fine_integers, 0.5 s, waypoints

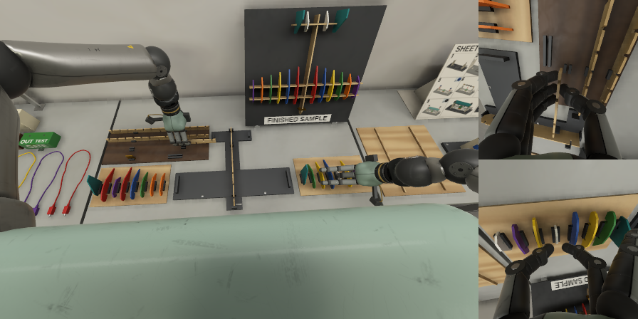R 342 -414 55, 34 14 -93, -5 99 14, 12, tips 0 -16 145, 23 101 130, 0 14 146, -23 102 130. L 523 196 67, -17 0 -99, 99 0 -17, 0, tips 0 9 144, 23 -7 147, 0 -7 146, -23 -7 146. Base. Camera 117 -5 683, 45 -3 -89, -6 -100 0
34161,-41386,5493,-336,27889,2011,1201,0,-1612,14462,2303,10138,13035,0,1359,14629,-2303,10200,12979,52278,19599,6721,-21348,-21270,1829,0,0,883,14423,2303,-675,14661,0,-717,14610,-2303,-730,14637,0,0,0

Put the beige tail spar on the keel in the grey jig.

34075,-41338,5582,-338,27880,2014,1237,0,-1663,14492,2303,10294,12884,0,1341,14661,-2303,10244,12883,55922,8933,7910,-21376,-21269,1823,31,0,-1096,13320,2303,523,14150,0,378,14137,-2303,447,14138,-13,-42,-3
